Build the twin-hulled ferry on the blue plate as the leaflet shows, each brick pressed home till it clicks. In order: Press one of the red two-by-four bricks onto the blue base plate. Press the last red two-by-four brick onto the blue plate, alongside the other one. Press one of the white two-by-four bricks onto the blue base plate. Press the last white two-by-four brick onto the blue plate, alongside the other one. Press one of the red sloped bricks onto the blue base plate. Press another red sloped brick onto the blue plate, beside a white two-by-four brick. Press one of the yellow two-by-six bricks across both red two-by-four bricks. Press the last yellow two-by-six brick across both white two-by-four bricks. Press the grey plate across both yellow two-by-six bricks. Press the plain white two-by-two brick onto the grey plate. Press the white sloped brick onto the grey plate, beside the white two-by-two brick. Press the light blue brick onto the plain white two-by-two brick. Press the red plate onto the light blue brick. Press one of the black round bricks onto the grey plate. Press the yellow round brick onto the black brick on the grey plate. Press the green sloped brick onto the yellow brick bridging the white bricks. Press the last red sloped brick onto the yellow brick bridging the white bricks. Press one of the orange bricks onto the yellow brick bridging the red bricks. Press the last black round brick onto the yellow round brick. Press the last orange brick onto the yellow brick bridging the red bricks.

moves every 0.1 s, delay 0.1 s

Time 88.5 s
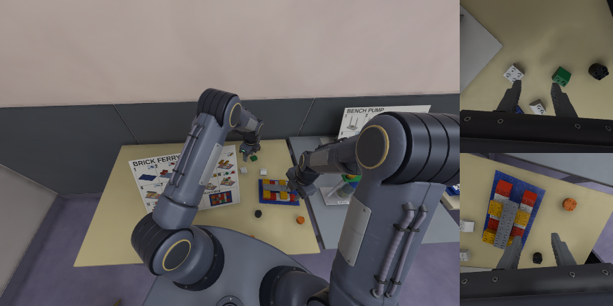C554 R563672326500600500544500410046e559545284 L521687382501600500562499579046e494571335

R463517536500471500500 L449499520500512500500
R463517536500471500500 L448500519500513500500
R463517536501470500500 L448500517500513501500e462504511
R463517535501471500500 L448501512500512501500
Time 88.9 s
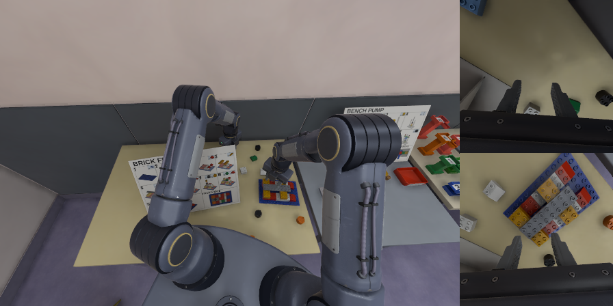C554 R546680342500600499579499438046e553556296 L498687391501600500576500565046e478572340

R463517536501471500500 L446501508500512500500
R464517536500471501500 L446503502500512500500
R464517535500471501500 L447505498500512500500
R467517532501471500500 L453511495500513500500
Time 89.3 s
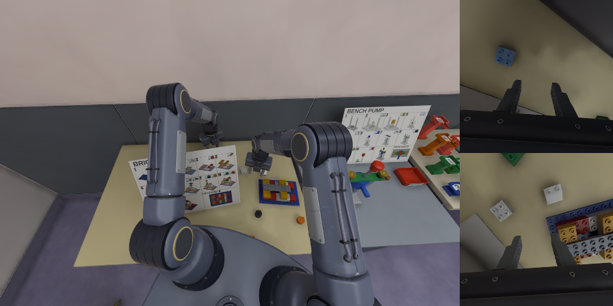C554 R530688358500600499598500479046e547570306 L474689394500600500587500550046e461572342

R471518529501472500500 L459516495501512500500
R480515520501476500500 L475517496500510500500
R490511510501482500500 L491514498500508500500
R496506504501490501500 L498508499
